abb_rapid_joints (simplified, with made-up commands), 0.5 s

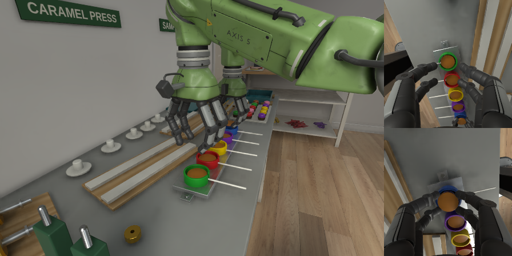R joints -7 -18 52 70 132 131 -33, 456 -150 52, 0 0 -100, -99 12 0, 29, tips 18 -23 146, 18 22 146, -18 23 146, -18 -22 146. L joints -10 -28 65 76 120 147 -57, 421 139 112, 0 0 -100, 99 -12 0, 41, tips 18 29 146, 18 -28 146, -18 -29 146, -18 29 146. Torso joints 757. Base. Camera 226 461 298, 49 -78 -39, -85 -52 -3
T_ROB_R: MoveAbsJ [-7.3,-18.1,52.1,70.2,132.4,130.9,-33.3], v10, fine, tool0;
T_ROB_R: g_MoveTo 29.0;
T_ROB_R: Set_thumb [18.5,-23.0,145.9];
T_ROB_R: Set_index [18.4,22.0,145.9];
T_ROB_R: Set_middle [-18.4,23.1,145.7];
T_ROB_R: Set_ring [-18.4,-21.6,146.2];
T_ROB_L: MoveAbsJ [-9.8,-28.5,65.2,75.6,120.4,147.3,-56.7], v10, fine, tool0;
T_ROB_L: g_MoveTo 41.2;
T_ROB_L: Set_thumb [18.5,28.7,146.1];
T_ROB_L: Set_index [18.4,-28.5,146.3];
T_ROB_L: Set_middle [-18.4,-28.8,146.4];
T_ROB_L: Set_ring [-18.4,28.6,146.4];
Set_torso [756.5];
Set_base [0.0,0.0,0.0];

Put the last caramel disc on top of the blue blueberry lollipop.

T_ROB_R: MoveAbsJ [-7.3,-18.8,54.0,70.3,130.9,133.1,-34.7], v20, fine, tool0;
T_ROB_R: g_MoveTo 36.5;
T_ROB_R: Set_thumb [18.4,-26.5,145.9];
T_ROB_R: Set_index [18.4,26.0,146.0];
T_ROB_R: Set_middle [-18.4,26.1,145.8];
T_ROB_R: Set_ring [-18.4,-25.7,146.2];
T_ROB_L: g_MoveTo 41.4;
T_ROB_L: Set_thumb [18.5,28.4,146.0];
T_ROB_L: Set_index [18.4,-27.8,146.2];
T_ROB_L: Set_middle [-18.4,-28.5,146.4];
T_ROB_L: Set_ring [-18.4,28.0,146.3];
Set_base [0.0,-0.1,0.0];
